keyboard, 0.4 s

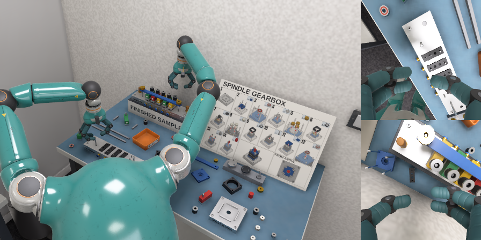R 58 835 1317, -1 100 0, -100 -1 -4, 27, tips 0 -23 130, 12 22 131, -12 22 131. L -291 900 1000, 0 100 0, 87 0 49, 26, tips 0 22 129, 12 -21 131, -12 -21 131. Base. Camera 1014, 4 62 79, 100 -7 0

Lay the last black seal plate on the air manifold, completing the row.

R> d25 f64 w13 e2 x1
